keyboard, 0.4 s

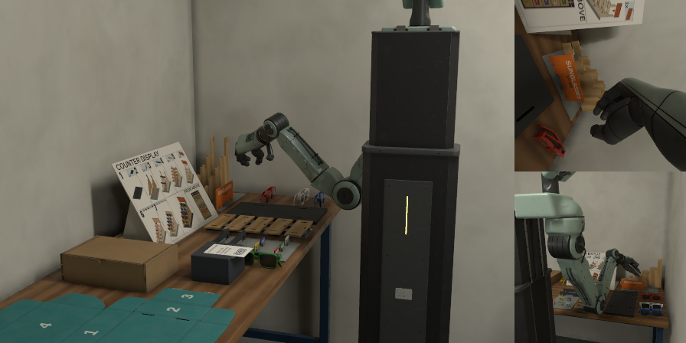R -23 482 2412, 16 67 73, -96 -5 26, 20, tips 19 36 149, 31 76 150, 8 76 150, -13 48 80. Base. Camera 656, 0 21 98, 100 1 0

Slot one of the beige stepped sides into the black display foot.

> a59 r16 w48 x1
